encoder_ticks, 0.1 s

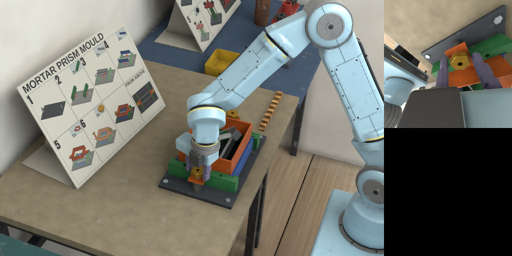R joints 15 27 40 116 -38 53 -48, 474 114 879, -1 -1 -100, 95 -30 0, 42. Torso joints 414. Camera 102 1130 1893, 29 -72 -63, -92 -39 2
2223,2352,2502,3372,1613,2655,1504,42,414

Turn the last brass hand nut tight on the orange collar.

2295,2373,2585,3378,1549,2673,1242,42,414
